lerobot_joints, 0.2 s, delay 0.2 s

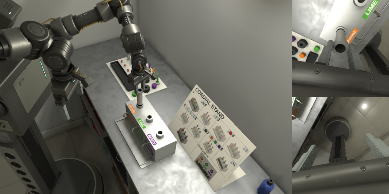R joints 162 17 -125 116 -48 57 -171, 380 -141 510, 0 0 -100, 0 -100 0, 110. L joints 112 30 -116 105 -71 15 129, 520 237 242, 0 0 -100, -56 -83 0, 34. Torso joints 847. Base. Camera 752 -681 1171, -15 68 -72, 98 21 0
{"right_j1.pos": 162.3, "right_j2.pos": 16.8, "right_j3.pos": -125.4, "right_j4.pos": 116.3, "right_j5.pos": -48.4, "right_j6.pos": 57.0, "right_j7.pos": -170.8, "right_grip.pos": 100, "left_j1.pos": 112.3, "left_j2.pos": 30.3, "left_j3.pos": -116.0, "left_j4.pos": 105.3, "left_j5.pos": -71.2, "left_j6.pos": 14.8, "left_j7.pos": 129.0, "left_grip.pos": 31, "t1.pos": 847.1, "forward.pos": 0.0, "left.pos": 0.0, "turn_left.pos": 0.0}

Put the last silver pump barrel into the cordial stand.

{"right_j1.pos": 162.3, "right_j2.pos": 16.9, "right_j3.pos": -125.4, "right_j4.pos": 116.4, "right_j5.pos": -48.4, "right_j6.pos": 56.9, "right_j7.pos": -170.8, "right_grip.pos": 100, "left_j1.pos": 110.7, "left_j2.pos": 30.3, "left_j3.pos": -116.3, "left_j4.pos": 105.0, "left_j5.pos": -70.5, "left_j6.pos": 13.2, "left_j7.pos": 128.9, "left_grip.pos": 20, "t1.pos": 847.2, "forward.pos": 0.1, "left.pos": 0.0, "turn_left.pos": 0.0}
